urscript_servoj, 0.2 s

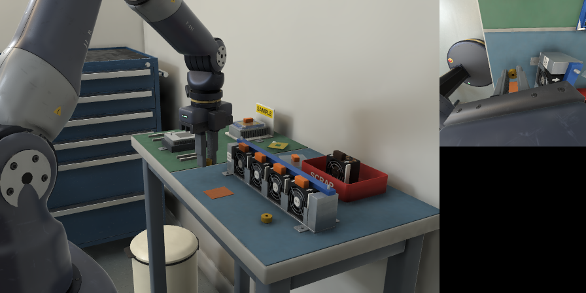R joints -15 41 83 0 56 -72, 521 126 48, 0 0 -100, 100 -5 0, 18. Torso joints 478. Base. Camera -90 -528 382, 67 67 -32, 71 -71 0
servoj([-0.2668, 0.7164, 1.4529, -0.0012, 0.9728, -1.2542])
rq_move(212)
set_torso([0.478])
set_base([0.000, 0.000, 0.0000])

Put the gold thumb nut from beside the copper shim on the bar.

servoj([-0.2655, 0.6480, 1.4037, -0.0022, 1.0910, -1.6389])
rq_move(231)
